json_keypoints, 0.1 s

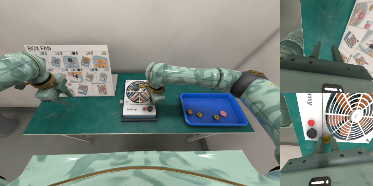R 399 -74 89, 1 -1 -100, 96 28 0, 22. L 389 341 141, 0 0 -100, 100 -7 0, 36. Base. Camera 153 -1 563, 53 -1 -85, -2 -100 0
{"right": {"points": [398.5, -73.4, 209.0, 378.9, -79.9, 88.9, 419.5, -68.1, 89.1]}, "left": {"points": [389.6, 341.9, 261.1, 416.9, 339.6, 140.9, 361.3, 343.3, 141.2]}, "base": [0.0, 0.0, 0.000]}

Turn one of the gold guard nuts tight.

{"right": {"points": [398.0, -73.8, 208.5, 389.7, -71.6, 88.4, 409.3, -76.4, 88.7]}, "left": {"points": [389.4, 341.6, 260.9, 416.9, 339.3, 140.8, 361.3, 343.0, 141.0]}, "base": [0.0, -0.1, 0.000]}
